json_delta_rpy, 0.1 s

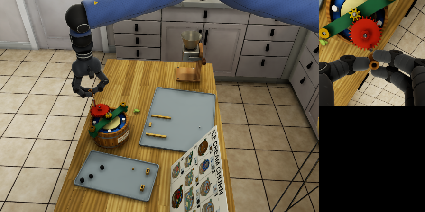R 1034 -200 199, 1 0 -100, 83 56 1, 2, tips 0 -14 158, 15 11 160, -15 9 160. Base. Camera 581 627 947, 14 -73 -67, -98 -20 1

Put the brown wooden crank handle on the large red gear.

{"arm": {"position": {"x": -1.1, "y": -0.3, "z": -1.3}, "grip": 0.00}}
